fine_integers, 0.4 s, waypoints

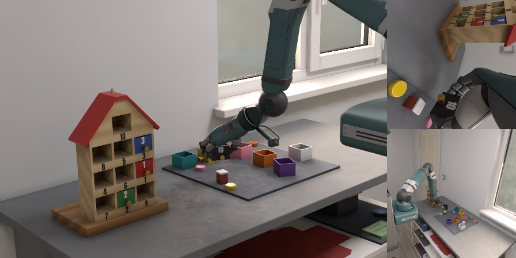R 564 180 109, 64 -31 -71, 40 91 -4, 47, tips 15 15 124, 21 77 126, 4 77 125. Base. Camera -755 1270 638, 77 -58 -26, -61 -79 -3
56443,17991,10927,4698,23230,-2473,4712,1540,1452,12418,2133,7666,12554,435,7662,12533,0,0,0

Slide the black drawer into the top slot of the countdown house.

49641,30777,18401,1490,23504,-1211,3271,1614,2817,12232,2104,6726,12432,434,7169,12423,-4,1,1
